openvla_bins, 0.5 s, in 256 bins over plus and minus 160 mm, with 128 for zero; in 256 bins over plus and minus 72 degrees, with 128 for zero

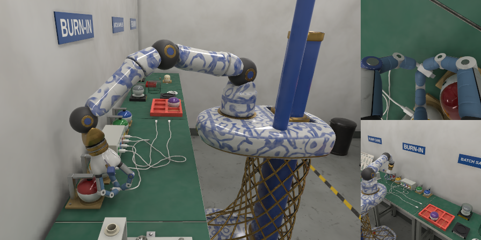R -191 222 766, 30 89 35, -95 28 11, 13, tips 0 -17 132, 12 6 131, -12 6 131. Base. Camera 535, 4 -93 -37

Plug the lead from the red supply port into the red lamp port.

123 128 127 128 128 128 1 128 128 128 128 128 128 128 128 128 128 128 128
